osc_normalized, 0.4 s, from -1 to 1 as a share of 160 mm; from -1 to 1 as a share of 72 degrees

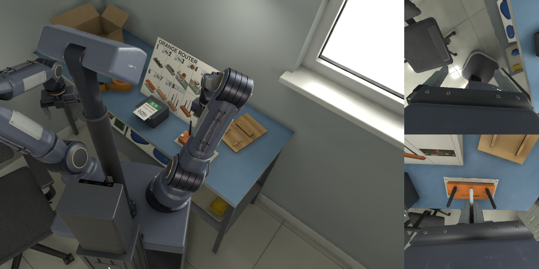R 370 -229 136, -19 9 -98, -42 -91 0, 8. L 280 299 213, 0 0 -100, 41 -91 0, 110. Base. Camera -443 -239 1119, 62 0 -79, 11 -99 8

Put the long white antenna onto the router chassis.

[-0.003, -0.003, -0.036, 0.000, 0.000, 0.000, 0.59, 0.000, 0.000, 0.000, 0.000, 0.000, 0.000, -1.00, 0.000, 0.000, 0.000]
